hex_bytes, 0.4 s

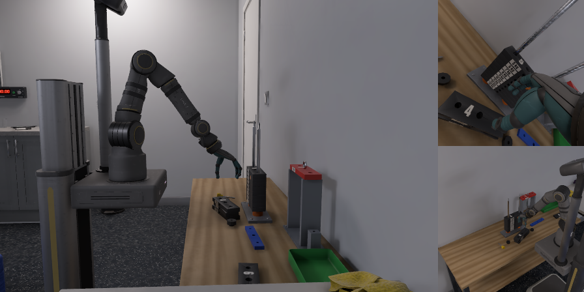R 33 282 1295, 0 100 1, 99 0 11, 62, tips 13 2 104, 20 77 105, 5 77 105. Base. Camera 438, 0 13 99, 100 0 0

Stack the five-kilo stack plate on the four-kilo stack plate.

80F8AD5F881479A9693A8800800800800800800800800800800800800
